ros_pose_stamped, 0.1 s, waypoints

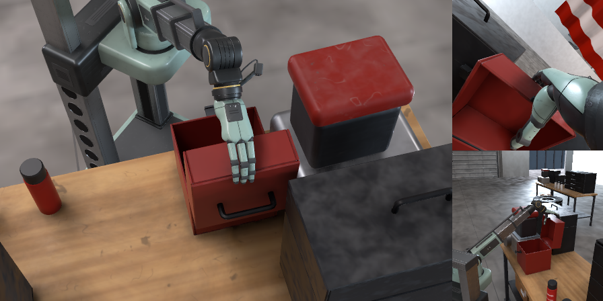R 620 -442 1315, 8 -23 -97, 71 -67 22, 96, tips 15 -24 116, 20 121 115, 4 118 119, -12 119 114. Camera 1028 -1118 2487, -31 48 -82, 86 52 -2
pose: {position: {x: 0.6201, y: -0.4418, z: 1.3153}, orientation: {x: 0.914, y: 0.387, z: -0.010, w: 0.122}}
gripper: {position: 0.0960}
thumb: {thumb_x: 0.0147, thumb_y: -0.0239, thumb_z: 0.1164}
index: {index_x: 0.0203, index_y: 0.1206, index_z: 0.1151}
middle: {middle_x: 0.0038, middle_y: 0.1179, middle_z: 0.1185}
ring: {ring_x: -0.0124, ring_y: 0.1187, ring_z: 0.1141}

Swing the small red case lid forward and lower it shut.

pose: {position: {x: 0.6085, y: -0.4274, z: 1.3184}, orientation: {x: 0.907, y: 0.386, z: -0.027, w: 0.167}}
thumb: {thumb_x: 0.0148, thumb_y: -0.0241, thumb_z: 0.1157}
index: {index_x: 0.0208, index_y: 0.1171, index_z: 0.1175}
middle: {middle_x: 0.0038, middle_y: 0.1173, middle_z: 0.1181}
ring: {ring_x: -0.0124, ring_y: 0.1185, ring_z: 0.1142}
